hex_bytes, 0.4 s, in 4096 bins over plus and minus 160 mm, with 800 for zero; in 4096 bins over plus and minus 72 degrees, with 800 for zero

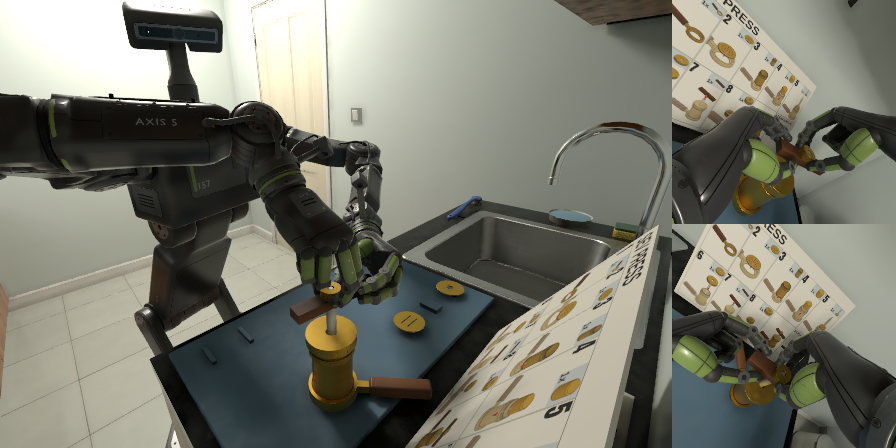R -13 231 343, 3 100 -2, 72 -3 -69, 19, tips 11 30 123, 24 64 125, 6 64 124, -10 41 59, -21 40 53. L 17 245 371, -58 14 -80, -81 0 59, 25, tips 15 -28 124, 24 -67 125, 7 -67 126, -10 -40 66, -21 -39 59. Base. Camera 420, -1 37 93, 100 3 0

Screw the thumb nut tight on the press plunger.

8037FE8027FB7FE846F5B81780F7FA80B80E8098008008008008008007FA80E7E78008017FE800800800BC97FE81180E800800800800800800800800800800800800800800800
